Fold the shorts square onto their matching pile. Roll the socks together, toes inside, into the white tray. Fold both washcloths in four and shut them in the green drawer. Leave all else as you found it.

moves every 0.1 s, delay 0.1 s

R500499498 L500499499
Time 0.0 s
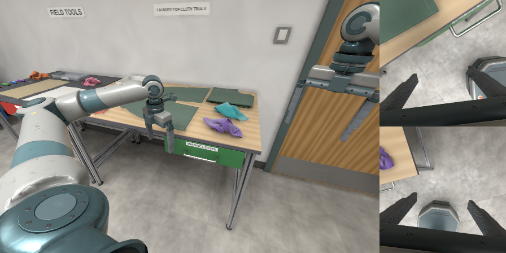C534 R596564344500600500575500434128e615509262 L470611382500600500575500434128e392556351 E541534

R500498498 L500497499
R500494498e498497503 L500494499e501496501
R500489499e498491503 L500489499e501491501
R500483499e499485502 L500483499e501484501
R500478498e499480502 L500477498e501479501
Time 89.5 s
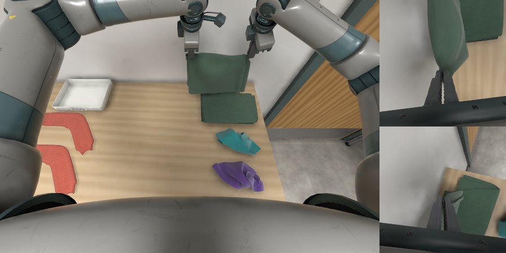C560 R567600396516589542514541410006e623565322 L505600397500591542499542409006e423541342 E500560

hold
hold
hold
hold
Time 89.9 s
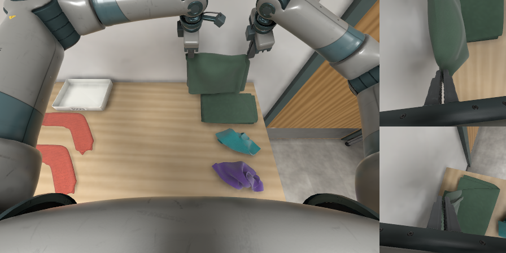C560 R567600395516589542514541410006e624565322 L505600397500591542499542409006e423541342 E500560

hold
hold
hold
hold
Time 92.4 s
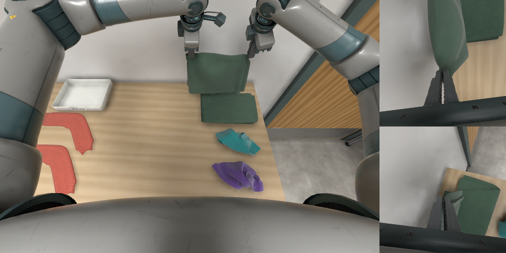C560 R568600396516589542514541410006e624565321 L505600398500591542499542409006e425541343 E500560

R514500515 L514500514502500500500
R517499518503500501500 L516500518503500500500
R519499521503500501500 L519500520503500500500
R520500523504500501500 L519500522504500500500
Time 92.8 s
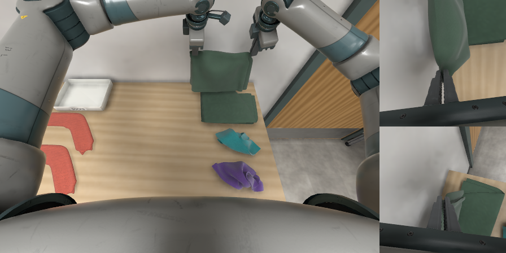C560 R573601402515588544513543411006e626566320 L510601403500590544499544410006e432542344 E500560

R520500524504500501500 L520500523504500500500
R521500524504500501500 L520501523504500500500
R520500523504500501500 L520501523504501500500
R519501522504500501500 L519501521505501499500
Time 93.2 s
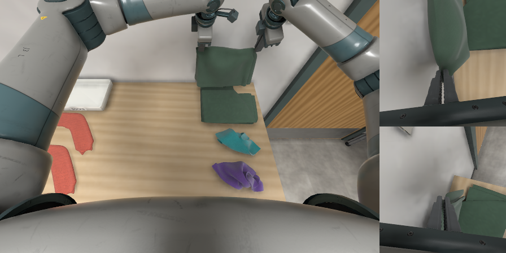C560 R581601412513587548513547412006e627566318 L518601412500588547499547412006e441543344 E500560

R516502520504500501500e501501499 L517502519505500499500
R514502517504500501500e501501499 L514502516504500500500
R510502513e501500499 L511503512504500500500
R507503508503500500500 L507503508
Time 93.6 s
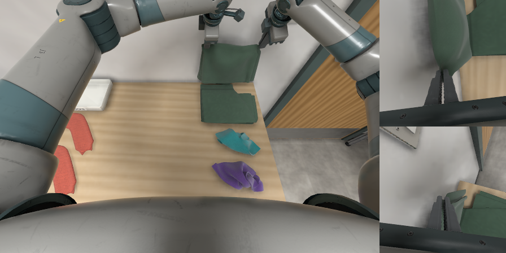C560 R586603418512585551512550414006e628566318 L524603419500586551499551414006e448544344 E500560

R504506505503501500500 L504506504503500500500
R501510502503501500500 L501510502503500500500
R500515501503501500500 L499516501503500500500
R500520500 L499520500
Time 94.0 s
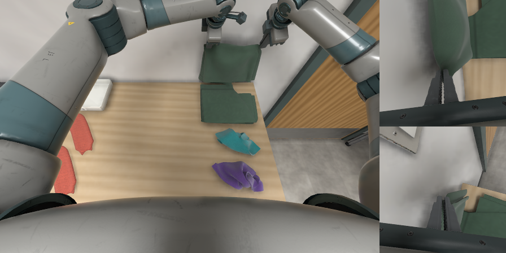C560 R588606420513583554511552416006e628568317 L525606420500584554499554416006e450547344 E500560

R499522499503500501500 L499522500502500499500
R500522498 L499522499503500500500e502514499
R499520497503500501500 L499520497503500500500e501513499
R499518494503500500500 L499518493503500500500e499511499
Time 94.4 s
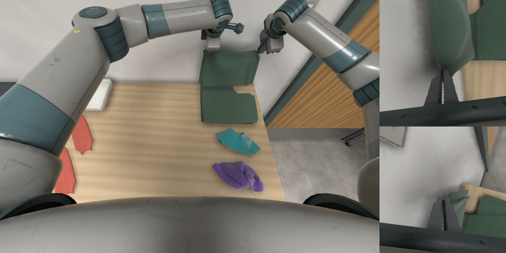C560 R588614420512582555511554417006e629573314 L525614421500583556499556417006e449551344 E500560

R499517490503500500500 L499517489503500500500e497512499
R499516486503500500500 L498516486504500500500e494511499
R498515482504499501500 L498516482504500500500
R499515478504499501500 L499516478504500500500
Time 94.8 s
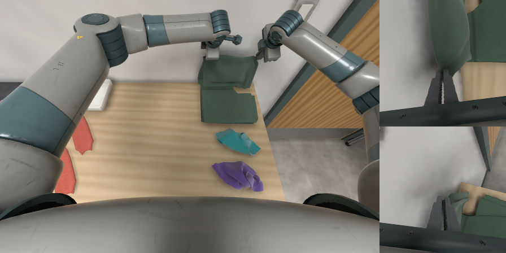C560 R588620417512580558511557419006e632577310 L525620418500581559499559419006e447554344 E500560

R499515474504499501500 L499516474503500500500
R499515472504500501500 L499515471504500500500
R499514469504500501495e516509478 L498514470504500500500
R499514469504500501500e516508477 L498515469504500500500
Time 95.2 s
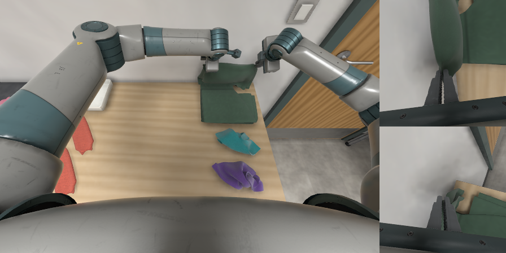C560 R587626409510577562510562422006e638581302 L525625409500578563499563422006e444559343 E500560

R499514468504499501500e515507477 L499514468504500500500
R499515468504499501500e514509476 L499514468504500500500
R499514468504499501500e513508477 L499515468504500500500
R499514469504500501500e512508478 L498515469503500500500
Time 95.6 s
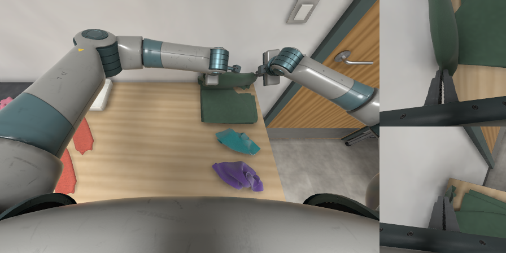C560 R588631398509574566510565425003e643584294 L525631399501575566499566425005e442563343 E500560

R499514471503500501500 L499514472503500500500
R498514474503500501500 L498514475503500500500
R499509482 L499510483
hold
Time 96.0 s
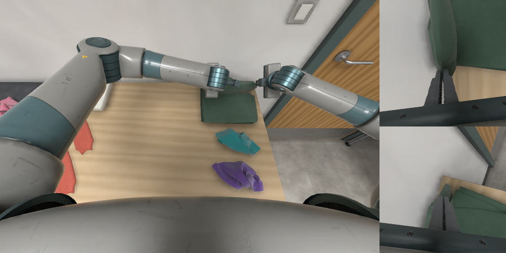C560 R587636389508572569510568428003e647586287 L525636390501572569499569428005e442568342 E500560

L499500496
R499499499
hold
hold
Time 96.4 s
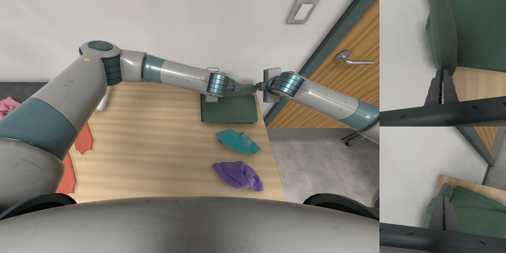C560 R587637388508572569510569428003e647586287 L525637389501572569499569428005e442568342 E500560

hold
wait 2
R499505492501500500500 L499505492501500500500
R499511484502500500500 L499511484502500500500
R499516477503499500500 L499517477503500500500
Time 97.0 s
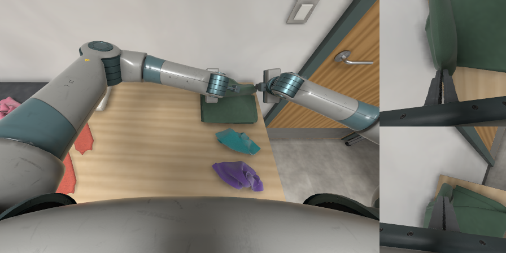C560 R587639386508571570510569428003e648587285 L525639386501572570499570428005e442570341 E500560

R499517475503499500500 L499518475504500500500e506515496
R499519474503500501500 L499519475
R498520474503500501500 L499520475503500500500
R499521474503500501500 L499521474
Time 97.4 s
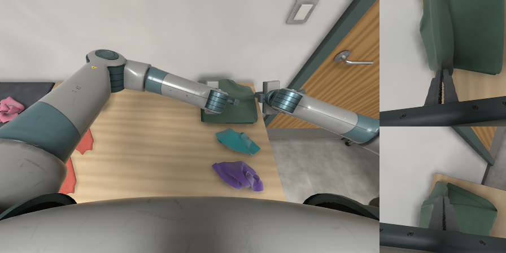C560 R587645378507569572509572431003e649590278 L525645379501569572499572431005e443575340 E500560

R499520475 L499520474503500500500
R499520475502500501500 L499520475
R499519476502500501500e501513479 L499519476503499500500
R499518477502500501500e500517475 L499519477
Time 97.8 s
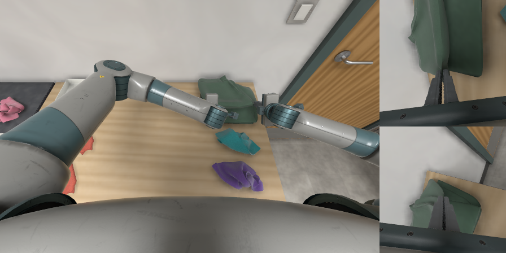C560 R587653370506567574509573433003e651593271 L525653370501567574499574433005e445582338 E500560

R499517478503499501500e497520473 L499517478502500501500
R499516480e497520473 L499516480502500501500
R499514482502500500500e496519475 L499514482502500500500
R499512485502500500500e496516479 L499512484
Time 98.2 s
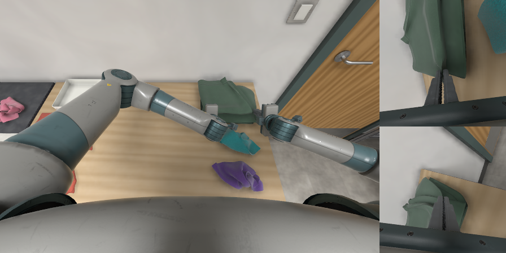C560 R587659363505565576509575435003e650600262 L525659364500565576499576435005e447588335 E500560

R499510487e496513482 L499510487
R500507490e497511486 L499508490501500500500
R500504492e497509489 L499505493
hold
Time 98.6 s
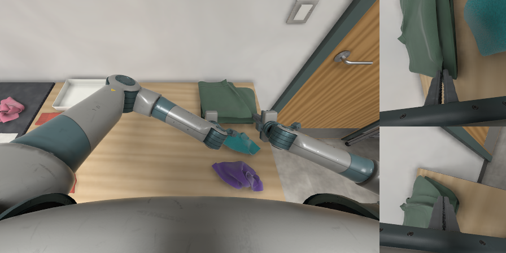C560 R587662360505564577508576436003e649604257 L525662361501564577499577436006e448591334 E500560

R499501497
hold
R499500499500500500500
hold
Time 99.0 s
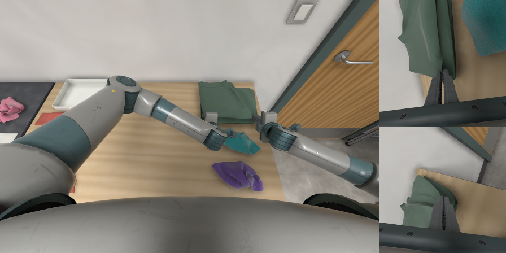C560 R587662360505564577508576436003e649604256 L525662360500564577499577436006e448591334 E500560

hold
R499499497 L499500497
R499500496e498504495 L499501496
R499501494e497507491 L499502494
R499501493e496508489 L499502493
R500501493e497507490 L499502492
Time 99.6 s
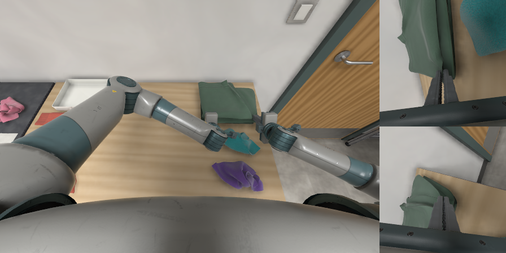C560 R587663359505564577508576436003e648606253 L525662359500564577499577436006e449592334 E500560

R500501494e497507491 L500502493
hold
L499502496
hold
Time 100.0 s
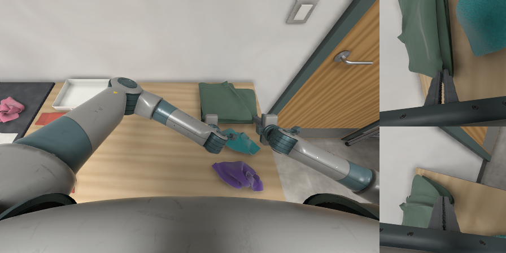C560 R587663357505564577508576436003e647608251 L525663358500563577499577437006e449592333 E500560

hold
R499499498
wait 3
R499499499500500500510 L499501498499500500510
R499499498500500500505 L499501497
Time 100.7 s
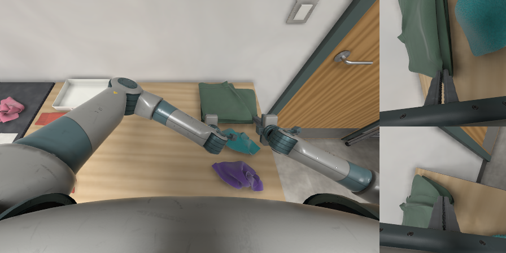C560 R587663357505564577508576436007e647608251 L525663358500563578499578437011e449593333 E500560

R499498498500500500508 L499501497498500500503
R499497498 L500498498499500500497
R499495497500500500504 L499496497
R499494495499500499500 L499494494499500500504
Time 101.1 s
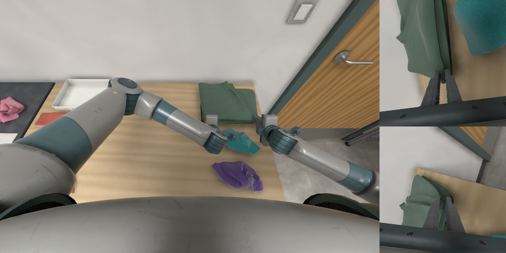C560 R587663357505564577508576436018e647608250 L525663357500564577499577436013e449593333 E500560

R500491493498500499500 L498491492498500500506
R500488491497500499500 L498488489497500500500
R500485489496499499504 L498486486496500500508
R500483487495499499500 L497483484496500500500
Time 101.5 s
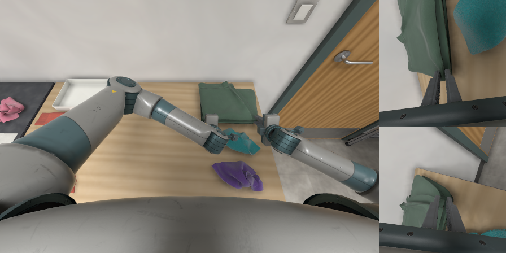C560 R587659354505566575509574433022e649605251 L524659354500567574499574433013e448591334 E500560

R500482486495499499500 L497482483495500500510e498491504
R500481486494500499500 L496481483495500500500e498490505
R499482487494500499500 L496482483495500500500
R499484488495500499500 L497484484495500500500
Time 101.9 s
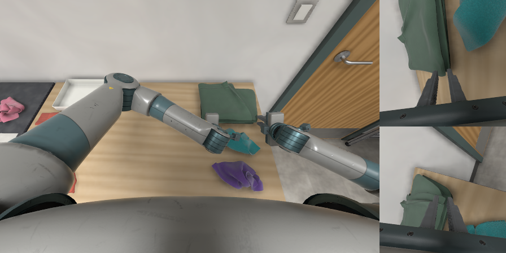C560 R587654350506571570510569429022e652601252 L523654349501571570499570429023e447589335 E500560

R500487490496499499503 L497487487496500500500
R500490491497499499500 L498490490497500500500
R500493494 L498493493498500500500
R499496496499500500500
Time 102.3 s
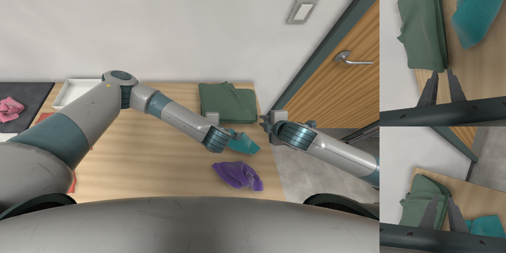C560 R588650347506574567511567426025e653598253 L523650345501574567499567426023e447587336 E500560

hold
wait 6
L500500500
hold
hold
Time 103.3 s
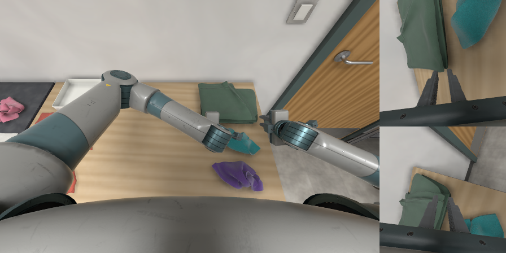C560 R588650346506574567511566426025e653598253 L523650345501574567499567426023e447587336 E500560

L499499499
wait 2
R497498502499500500500 L497499499500499499500
R495499505498499499506 L496499500499498499500
R491499510497499499500 L492498502498497497500
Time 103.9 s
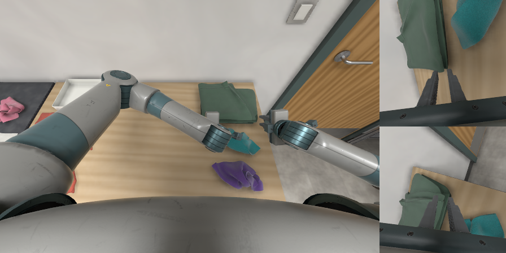C560 R587650347506575566511565425026e653598254 L523650345501574567500567426023e446587336 E500560

R487499515495498499510e488509524 L489498503497496496503
R483499520493497498500e484511533 L485498504496494495500
R479500525492496498508e479512540 L482498505496493494500
R477500529490496498500 L479497507495491493500
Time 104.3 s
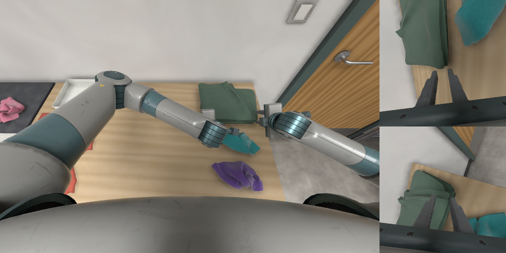C560 R581650355505580560515559420044e648602264 L518649347500578563510563423026e440588336 E500560

R475500532489495498508 L476496508494490492500
R473500535488495497500 L473496509493488491500
R471500537487494497509 L470496509493487490503
R469500539487493498500 L468496510492485490500e459499494
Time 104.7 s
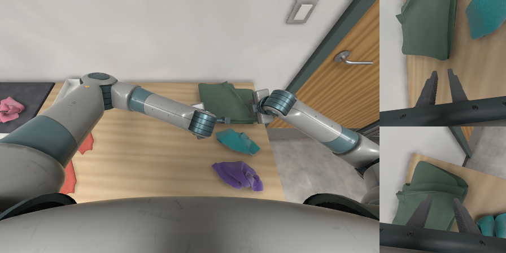C560 R574651366504587549521548415061e637607281 L510648350501582557525556421029e428589334 E500560

R469500540487493498507 L466495511492484490500e459497493
R470500539487493499500 L465495512491483490500
R471500538487493499506 L463495512491483490504
R473500537487493499500 L462495513490482490500
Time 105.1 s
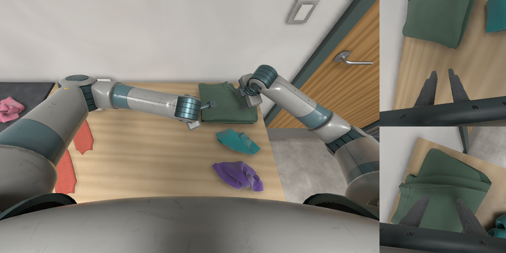C560 R564652379502594535529533410074e624606299 L499647354500588548546543422033e414588331 E500560

R474501535487493499504 L461495513490481490500
R477502532488494499500 L460495514490480491500
R480502529490494499500e464484536 L460495514490479491503
R485501524491495500500 L460494513490479492500
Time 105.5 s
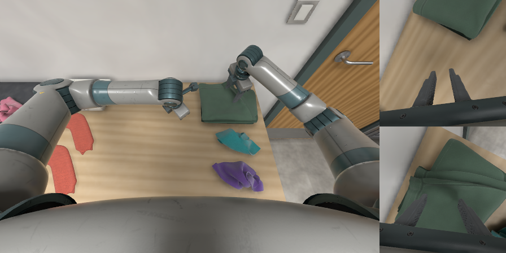C560 R556653391501598520536519409078e610602313 L486646359500593537567527431036e401587326 E500560

R489501521492496500500 L460494513490479493500
R492504517493497500500 L461495513490479494500e472491489
R494507515494497500503 L461495513490479494503
R496511513494497500500 L462495513491479495500
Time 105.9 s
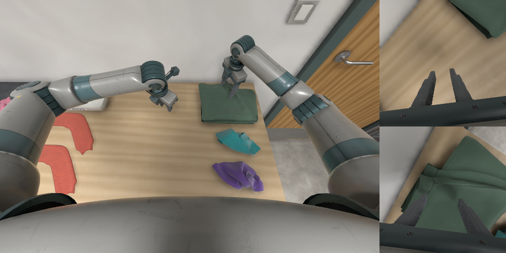C560 R553655398500599511541510409078e602598321 L472644364500597526584514448039e391585322 E500560

R496513512494497500500 L464495513491480495500
R497515511494498500500 L465495512491481496500
R498515509495498499500 L466495511491482497503
R498513508496498499500 L468495510492482498500
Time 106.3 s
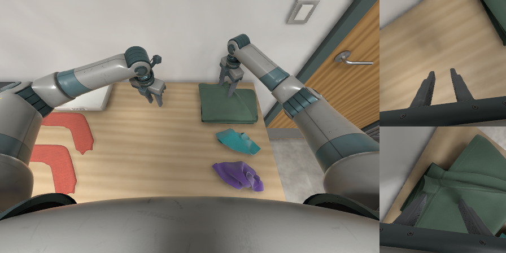C560 R552660402500600503543503410081e594595325 L460643368501599515595504468042e384583319 E500560

R499511505497499500500 L470496510492483499500
R500507503498499500500 L474496509493485499500
R502504501499500500497 L476496508494486499500
R505501500500500500508 L479496507495488499500
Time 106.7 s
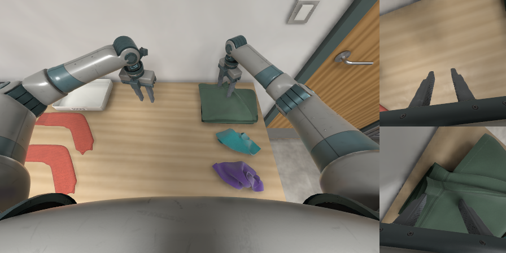C560 R552663404500600500545500410079e590594327 L450642372500600506599500486042e382581317 E500560

R509501499 L481497506495489500500
R513500499 L485497505496491500500
R517500499 L489497504497493500500
R520500499 L494498502
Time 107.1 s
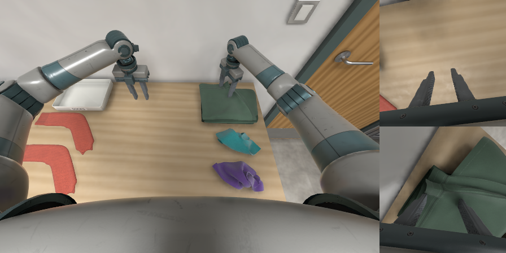C560 R555663404500600500545500410080e592594327 L445641374501600501600499497042e381580317 E500560

R521501499 L497498500499498500500
R521501498 L499499500
R521501498
R520500498 L500499499
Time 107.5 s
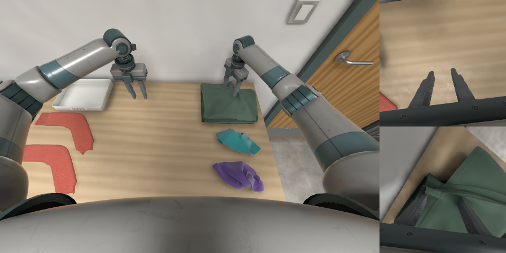C560 R562663404500600500545500410079e595594325 L443641375501600500600499499042e380580317 E500560

R518500499
R515501499
R512501498
R509502498
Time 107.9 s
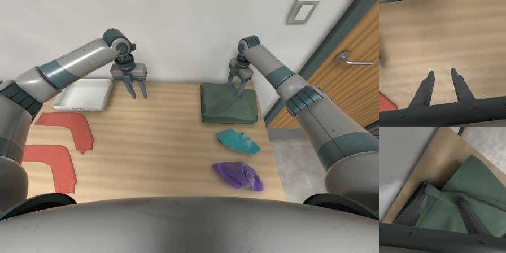C560 R567663404500600500544500410079e598594325 L443641374501600500600499499042e380580317 E500560

hold
R505503498
R504503498
hold
hold
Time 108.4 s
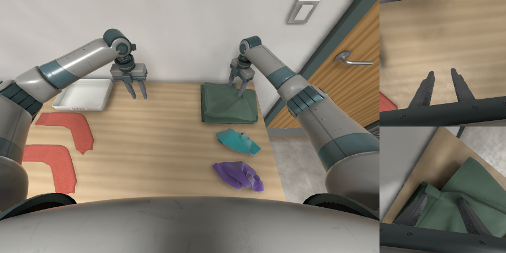C560 R567663404500600500544500410079e599594324 L443641374501600500600499499042e380580317 E500560

R502502497
R501500495500500499494
R497496491500499500500
R493492486500499500493
R487486480500498500500e509502495
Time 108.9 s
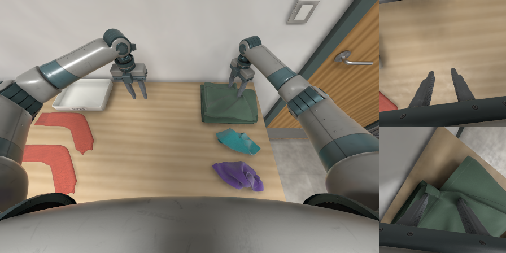C560 R565662401500600500545500411067e600595323 L443641374501600500600499499042e380580317 E500560

R482481476500498500493e510501495
R480476472500497500500
R478475470500497500496
R477474469500497500500
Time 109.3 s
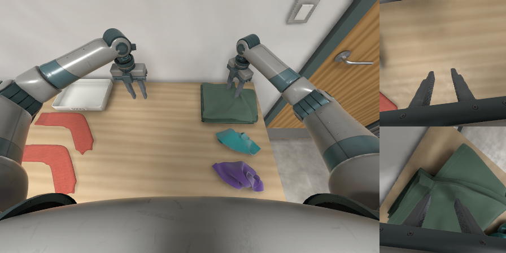C560 R559655394500600501548500412056e604596321 L443641374501600500600499499042e380580317 E500560

R477474468499497500494
R477474469e506492501
R478475471499498500496e509482505
R480477474499498500500e510477508
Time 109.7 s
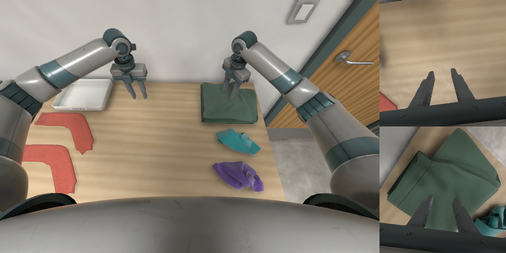C560 R551647384501600501550500413046e607594320 L443641374501600500600499499042e380580317 E500560

R484481477499498500500e508479507
R488485482e504485506
R491489488499499501500
R495494493
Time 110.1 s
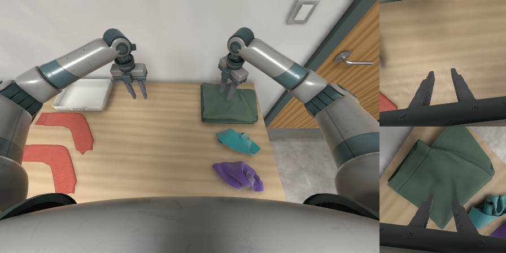C560 R547642377501600500552500414046e610589322 L443641374501600500600499499042e380580317 E500560

R498497496500499501497
hold
R500499499500500500500
hold
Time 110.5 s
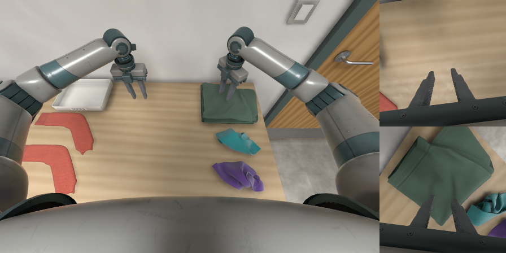C560 R546641377500600500552500415043e610588322 L443641374501600500600499499042e380580317 E500560

hold
hold
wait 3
R502499499 L501499499
hold
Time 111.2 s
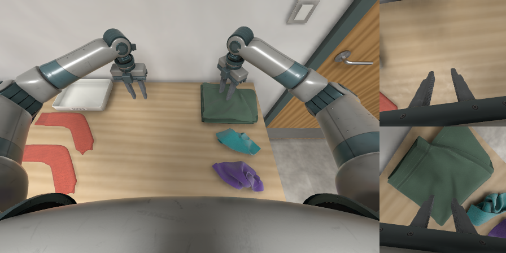C560 R546641377500600500552500415043e609588322 L443641374501600500600499499042e380580317 E500560

hold
L501499499
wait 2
B500502500
B498507500
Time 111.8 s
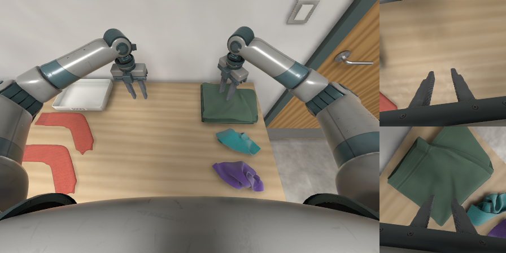C560 R546641377500600500552500415043e609588322 L444641374501600500600499499042e380580317 E500560

B496515500
B495523500
B493530500
B491537499
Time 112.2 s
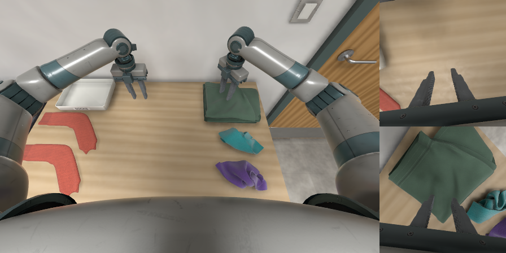C560 R546641377500600500552500415043e607588321 L443641374500600500600500499042e377580316 E500560

B489544499
B488549499
B487554500
B486559500
